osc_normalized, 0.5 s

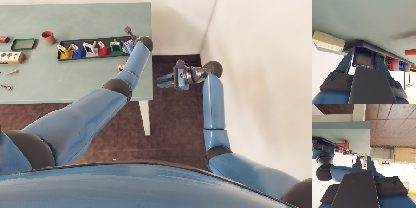R 509 47 123, 0 85 -52, -96 -14 -24, 20. L 786 264 38, 55 54 -64, -70 71 0, 66. Camera 93 9 733, 45 7 -89, 15 -99 0

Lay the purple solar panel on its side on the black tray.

[-0.056, -0.083, 0.043, -0.036, -0.025, -0.047, 0.58, -0.046, -0.030, 0.123, 0.000, 0.000, 0.000, -0.41]
